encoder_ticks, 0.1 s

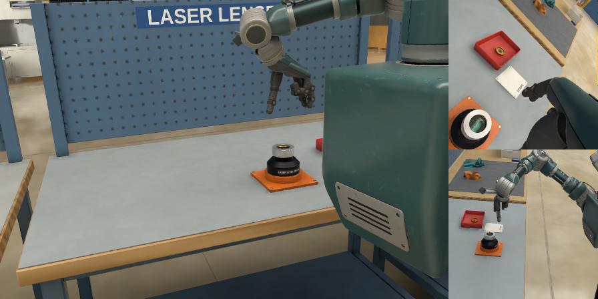R joints 125 25 -121 92 100 -107 143, 540 -157 215, 0 -2 -100, 2 -100 2, 96, tips 15 -12 123, 24 104 125, 6 106 126, -10 40 66, -21 39 59. Torso joints 649. Base. Camera -269 458 432, 84 -44 -31, -48 -88 -4
3474,2330,670,3094,3181,826,3671,96,15,-12,123,24,104,125,6,106,126,-10,40,66,-21,39,59,649,0,0,2048

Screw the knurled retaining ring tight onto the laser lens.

done
